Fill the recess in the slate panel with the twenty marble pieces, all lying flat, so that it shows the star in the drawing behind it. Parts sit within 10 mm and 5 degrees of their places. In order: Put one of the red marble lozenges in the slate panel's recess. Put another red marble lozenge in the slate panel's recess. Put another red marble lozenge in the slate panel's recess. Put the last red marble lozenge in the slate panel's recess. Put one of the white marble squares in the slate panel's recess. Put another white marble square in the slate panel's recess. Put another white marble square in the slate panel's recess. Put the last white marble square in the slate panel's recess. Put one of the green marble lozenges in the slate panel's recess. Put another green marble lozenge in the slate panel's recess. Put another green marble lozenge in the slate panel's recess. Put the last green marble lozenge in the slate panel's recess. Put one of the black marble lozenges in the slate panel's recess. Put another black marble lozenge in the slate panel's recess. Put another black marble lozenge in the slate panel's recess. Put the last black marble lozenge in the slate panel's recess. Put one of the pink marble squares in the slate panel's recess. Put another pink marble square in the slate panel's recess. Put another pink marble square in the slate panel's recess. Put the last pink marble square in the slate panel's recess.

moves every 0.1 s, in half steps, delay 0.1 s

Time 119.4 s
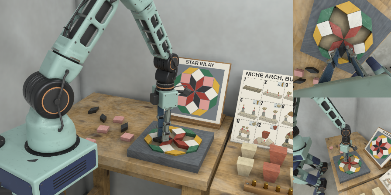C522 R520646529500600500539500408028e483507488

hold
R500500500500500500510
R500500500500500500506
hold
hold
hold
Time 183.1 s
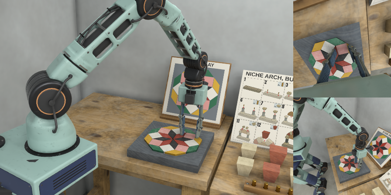C522 R546646536500600500593500463048e500519485

R497442500
R493420501500500500533
R483408503e466460475
R473404507
R458410512
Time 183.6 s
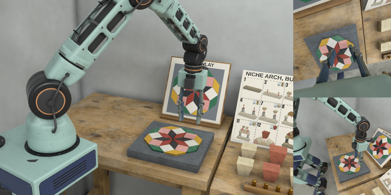C522 R544626537500600501593500463065e492509479

R441422518
R424456523
R414484528
R418498526
R430500521
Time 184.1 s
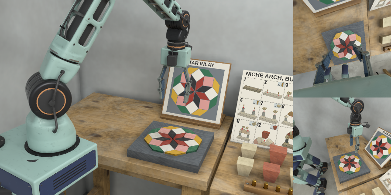C522 R525612543501600501593500463081e478501479

R452502515
R472502509
R487500504
hold
hold
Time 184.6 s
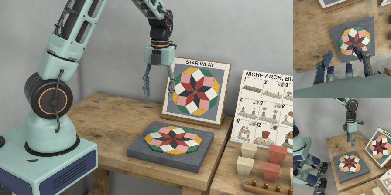C522 R515612546500600500593500463081e475499479

hold
hold
hold
hold
hold
